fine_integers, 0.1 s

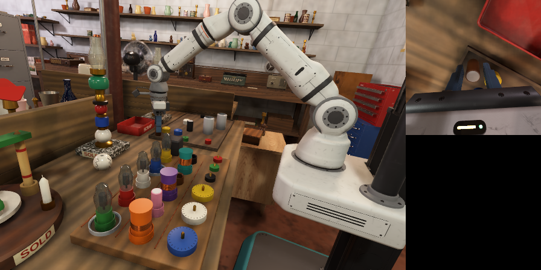R 675 48 44, 0 0 -100, 67 -74 -1, 38. Camera 167 747 340, 37 -86 -35, -90 -42 9
67526,4832,4402,-29251,-11318,50,3786

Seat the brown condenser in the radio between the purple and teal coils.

67544,4834,4472,-29201,-11445,54,3186
